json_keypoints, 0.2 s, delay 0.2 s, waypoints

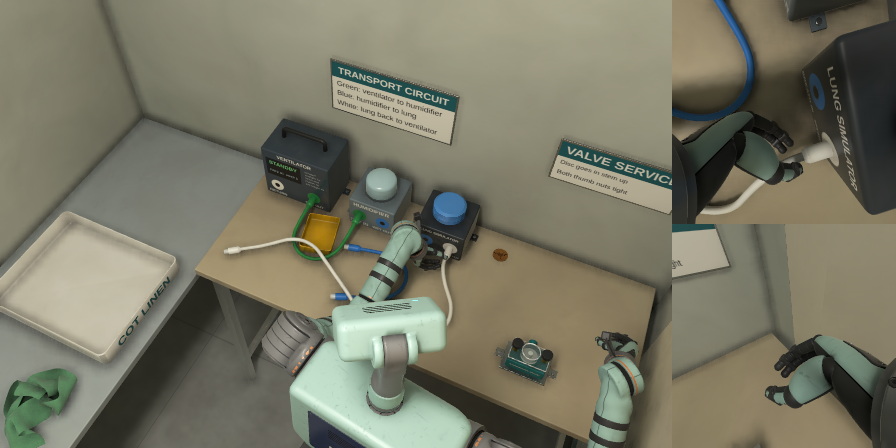R 512 -323 202, 45 61 -66, 70 -70 -17, 23, tips 13 22 104, 20 57 106, 5 57 105. L 598 144 53, 59 -68 -45, 23 -39 89, 23, tips 13 -21 104, 20 -57 106, 5 -57 105. Base. Camera -387 -198 1569, 49 35 -80, 55 -83 -3
{"right": {"points": [458.5, -396.2, 280.4, 497.3, -308.3, 205.4, 527.0, -338.1, 198.0], "thumb": [12.7, 21.7, 104.5], "index": [19.6, 57.0, 105.6], "middle": [5.2, 56.8, 105.3]}, "left": {"points": [527.3, 225.4, 106.4, 602.7, 135.9, 72.0, 592.7, 152.7, 33.5], "thumb": [12.6, -21.2, 104.4], "index": [19.6, -56.8, 105.5], "middle": [5.0, -57.2, 105.3]}, "base": [0.0, 0.0, 0.000]}

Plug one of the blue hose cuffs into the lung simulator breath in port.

{"right": {"points": [458.2, -396.4, 280.2, 497.1, -308.3, 205.5, 526.8, -337.8, 198.2], "thumb": [12.9, 21.8, 104.7], "index": [19.6, 57.2, 105.6], "middle": [5.2, 56.9, 105.4]}, "left": {"points": [508.2, 271.0, 140.1, 580.3, 179.5, 104.1, 573.6, 199.1, 66.4], "thumb": [12.6, -20.6, 104.0], "middle": [5.1, -57.1, 105.4]}, "base": [-0.4, 0.0, 0.000]}
